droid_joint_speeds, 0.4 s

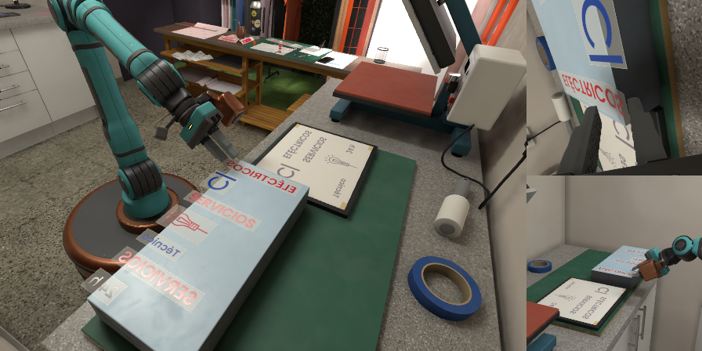R joints 37 -24 126 30 28 -127, 504 -269 90, 76 -28 -59, -55 20 -81, 26. Camera 652 -794 474, -9 77 -63, 99 16 5

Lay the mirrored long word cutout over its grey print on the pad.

[0.00, 0.00, -0.01, -0.01, 0.01, 0.01, 0.76]
